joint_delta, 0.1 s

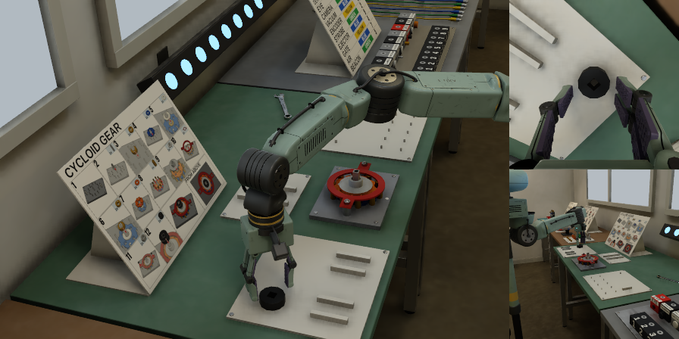R joints -5 100 -98 56 103 -89 128, 786 363 44, 0 0 -100, 93 37 0, 61. Torso joints 575. Base. Camera 679 1383 912, 10 -85 -52, -99 -8 -6

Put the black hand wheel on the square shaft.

R503500501504499503502500 B500500500
